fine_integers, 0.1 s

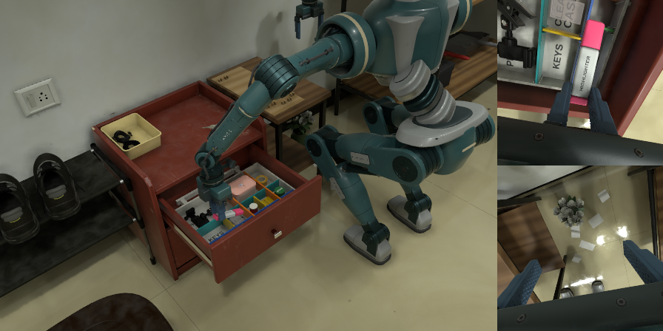R 604 -130 598, -1 0 -100, -1 -100 0, 110. L 52 678 439, -9 3 -100, -99 -11 9, 23. Base. Camera -805 1071 1386, 66 -40 -64, -56 -83 -7
60385,-13001,59800,31382,-85,-88,11000,5238,67785,43911,23031,-20720,-1353,2344,0,0,0

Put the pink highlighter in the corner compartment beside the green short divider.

60384,-13020,59795,31376,-86,-90,11000,2931,69406,41955,23014,-20909,-1887,1542,10,4,-5
